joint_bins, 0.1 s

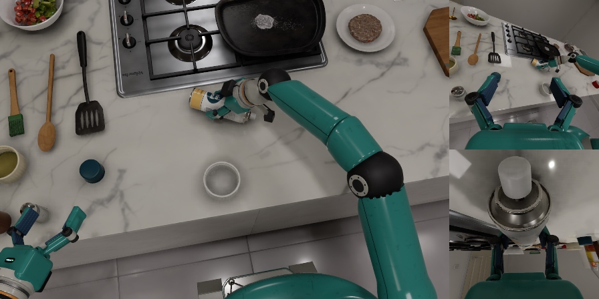R joints -19 59 60 9 41 129, 673 83 27, 30 52 -80, -87 50 0, 51. L joints 56 -15 113 63 69 95, 390 406 281, 86 -37 -36, -23 -90 38, 96. Torso joints 502. Camera 200 142 954, 35 -6 -94, -17 -98 0

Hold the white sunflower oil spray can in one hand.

126 124 126 127 133 128 110 128 128 128 128 128 128 255 128
